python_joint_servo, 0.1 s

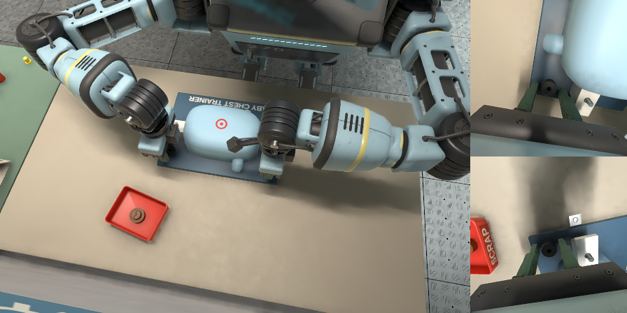R joints 119 61 -79 129 92 -97 -22, 414 -257 33, 1 -1 -100, -100 1 -1, 39. L joints 128 15 -90 109 94 -91 4, 416 2 32, 0 1 -100, -100 1 0, 42. Torso joints 299. Base. Camera 692 -25 741, -37 -8 -92, -17 99 -2
right.servo_j([2.076, 1.058, -1.375, 2.247, 1.600, -1.693, -0.377])
right.gripper.move(0.039)
left.servo_j([2.234, 0.261, -1.562, 1.910, 1.643, -1.580, 0.068])
left.gripper.move(0.042)
torso.move(0.299)
base.move(0.000, 0.000, 0.000)

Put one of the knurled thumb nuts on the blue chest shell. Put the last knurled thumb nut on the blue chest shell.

right.gripper.move(0.019)
left.servo_j([2.235, 0.261, -1.562, 1.910, 1.643, -1.580, 0.068])
left.gripper.move(0.019)
